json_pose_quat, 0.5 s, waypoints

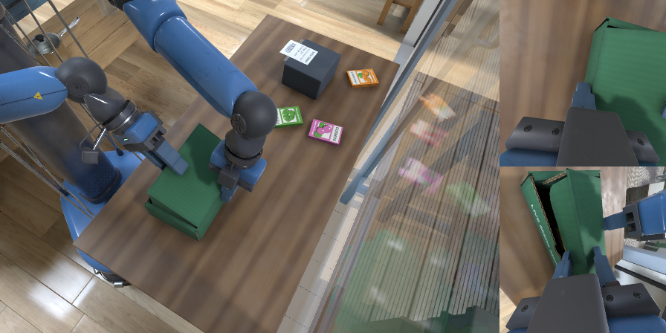R 422 -23 99, 66 0 -75, 75 1 66, 37. L 536 -5 53, -10 -26 -96, -99 0 10, 0. Base. Camera 692 -229 668, -21 43 -88, 88 48 3
{"right": {"position": [0.422, -0.023, 0.099], "rotation": [0.247, 0.659, 0.665, 0.248], "gripper": 0.037}, "left": {"position": [0.536, -0.005, 0.053], "rotation": [0.129, 0.706, -0.694, 0.057], "gripper": 0.000}, "base": [0.000, 0.000, 0.000]}

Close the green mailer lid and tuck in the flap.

{"right": {"position": [0.420, -0.023, 0.094], "rotation": [0.237, 0.663, 0.669, 0.236], "gripper": 0.038}}
